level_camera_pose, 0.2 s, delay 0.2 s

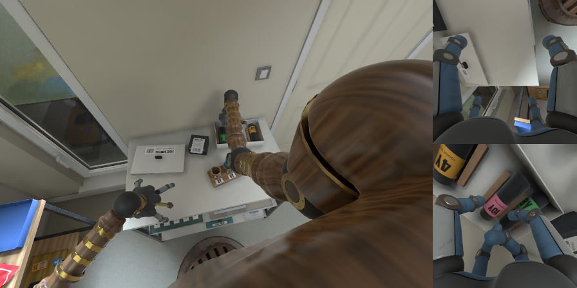R 86 949 781, 2 100 8, -100 3 -10, 24, tips 0 -69 179, 22 0 179, 0 -26 114, -23 0 179. L -297 848 256, -6 94 33, 61 30 -73, 195, tips 0 110 179, 110 0 179, 0 -110 179, -110 0 179. Base. Camera 1050, 0 83 56, 100 0 0
R522737445502600508400503490024t500500500i500500500m500500500r500500500 L426712314494594533561530427195t500500500i500500500m500500500r500500500 B500500500

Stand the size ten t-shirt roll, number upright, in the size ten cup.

R521739449500600500400500492024r501500500
